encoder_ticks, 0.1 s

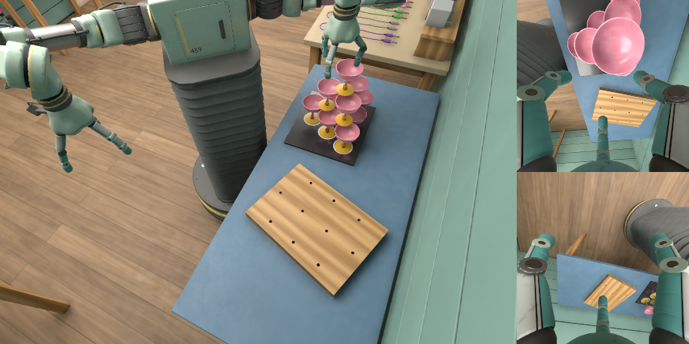R joints 122 58 -102 105 -114 125 58, 438 -329 386, 0 0 -100, -57 82 0, 142, tips 0 -82 147, 71 41 147, -71 41 147. L joints 78 78 -43 137 -131 154 72, 283 363 342, 2 1 -100, 27 96 1, 100, tips 0 58 147, 50 -29 146, -50 -29 146. Torso joints 385. Base. Camera 986 0 952, -54 6 -84, 23 97 -8
3438,2705,890,3242,754,3475,2712,142,0,-82,147,71,41,147,-71,41,147,2935,2930,1555,3601,554,3799,2870,100,0,58,147,50,-29,146,-50,-29,146,385,0,0,2048

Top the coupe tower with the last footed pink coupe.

3443,2706,889,3243,755,3477,2710,142,0,-82,147,71,41,147,-71,41,147,3028,2772,1463,3609,580,3785,3054,100,0,57,147,50,-29,146,-51,-29,146,383,0,0,2048
